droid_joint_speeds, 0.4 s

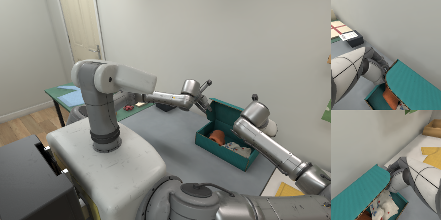R joints 64 54 -56 120 40 -92 148, 708 -172 198, 47 48 -74, 50 -84 -22, 11, tips 17 41 135, 25 73 136, 7 64 135, -11 56 131. L joints 68 46 -60 115 39 -93 148, 719 96 196, 43 -51 -74, -56 -80 22, 7, tips 17 -40 133, 25 -64 136, 6 -61 136, -11 -55 132. Torso joints 640. Base. Camera -110 -346 724, 63 59 -51, 69 -73 1

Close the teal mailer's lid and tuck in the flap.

[0.00, -0.09, 0.06, -0.05, 0.04, 0.00, 0.11, 1.00, 0.003, 0.043, -0.020, -0.004, -0.030, -0.009, -0.002, -0.012, -0.006, 0.000, 0.012, 0.000, -0.02, -0.09, 0.06, -0.06, 0.01, 0.03, 0.10, 1.00, -0.002, 0.003, 0.000, 0.000, 0.000, 0.000, 0.000, 0.000, 0.000, 0.000, 0.000, 0.000, 0.000, 0.000, 0.000, 0.000]
